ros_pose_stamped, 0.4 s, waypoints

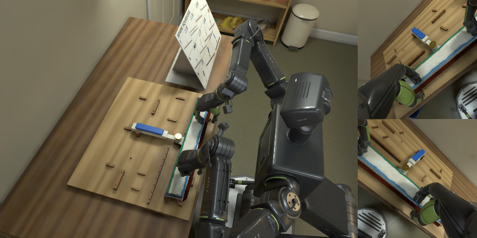R 328 -66 63, -17 0 -98, 98 8 -17, 28, tips 15 25 124, 24 69 125, 6 68 126, -10 40 66, -21 39 59. L 330 163 64, -18 2 -98, -98 10 18, 28, tips 15 -26 124, 24 -69 126, 6 -69 125, -10 -40 66, -22 -39 60. Base. Camera 290 621 945, 13 -59 -79, -96 -27 4
right_pose: {position: {x: 0.3284, y: -0.0661, z: 0.0631}, orientation: {x: -0.676, y: -0.732, z: 0.060, w: 0.063}}
right_gripper: {position: 0.0283}
right_thumb: {thumb_x: 0.0149, thumb_y: 0.0252, thumb_z: 0.1245}
right_index: {index_x: 0.0239, index_y: 0.0686, index_z: 0.1253}
right_middle: {middle_x: 0.0063, middle_y: 0.0684, middle_z: 0.1255}
right_ring: {ring_x: -0.0097, ring_y: 0.0397, ring_z: 0.0659}
right_little: {little_x: -0.0209, little_y: 0.0386, little_z: 0.0592}
left_pose: {position: {x: 0.3304, y: 0.1632, z: 0.0643}, orientation: {x: 0.667, y: -0.740, z: -0.069, w: 0.060}}
left_gripper: {position: 0.0281}
left_thumb: {thumb_x: 0.0151, thumb_y: -0.0255, thumb_z: 0.1239}
left_index: {index_x: 0.0241, index_y: -0.0686, index_z: 0.1256}
left_middle: {middle_x: 0.0064, middle_y: -0.0686, middle_z: 0.1251}
left_ring: {ring_x: -0.0101, ring_y: -0.0402, ring_z: 0.0662}
left_little: {little_x: -0.0215, little_y: -0.0394, little_z: 0.0597}
base: {forward: 0.0000, left: 0.0000, turn_left: 0.000}

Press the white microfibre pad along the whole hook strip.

right_pose: {position: {x: 0.3277, y: -0.0643, z: 0.0589}, orientation: {x: -0.676, y: -0.732, z: 0.061, w: 0.062}}
right_gripper: {position: 0.0281}
right_thumb: {thumb_x: 0.0153, thumb_y: 0.0256, thumb_z: 0.1240}
right_index: {index_x: 0.0240, index_y: 0.0683, index_z: 0.1255}
right_middle: {middle_x: 0.0063, middle_y: 0.0681, middle_z: 0.1258}
right_ring: {ring_x: -0.0098, ring_y: 0.0399, ring_z: 0.0667}
right_little: {little_x: -0.0207, little_y: 0.0386, little_z: 0.0592}
left_pose: {position: {x: 0.3303, y: 0.1649, z: 0.0602}, orientation: {x: 0.667, y: -0.740, z: -0.068, w: 0.060}}
left_gripper: {position: 0.0277}
left_thumb: {thumb_x: 0.0152, thumb_y: -0.0255, thumb_z: 0.1239}
left_index: {index_x: 0.0233, index_y: -0.0685, index_z: 0.1256}
left_middle: {middle_x: 0.0063, middle_y: -0.0685, middle_z: 0.1249}
left_ring: {ring_x: -0.0102, ring_y: -0.0396, ring_z: 0.0658}
left_little: {little_x: -0.0212, little_y: -0.0393, little_z: 0.0603}
base: {forward: 0.0001, left: 0.0000, turn_left: 0.000}
